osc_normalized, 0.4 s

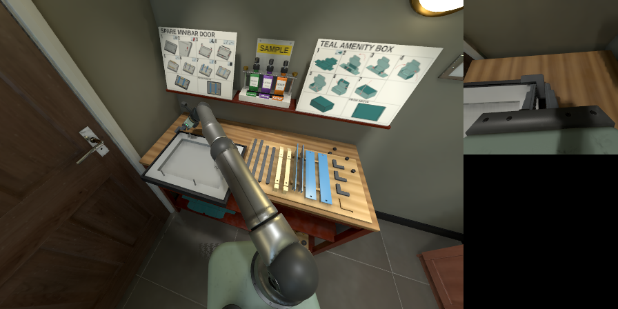R 789 401 80, 25 67 -70, 94 -34 0, 16. Base. Camera 11 145 697, 65 -4 -76, -6 -100 0

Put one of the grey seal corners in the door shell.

[0.004, 0.007, -0.026, 0.009, 0.004, -0.010, 1.00, 0.000, 0.000, 0.000]
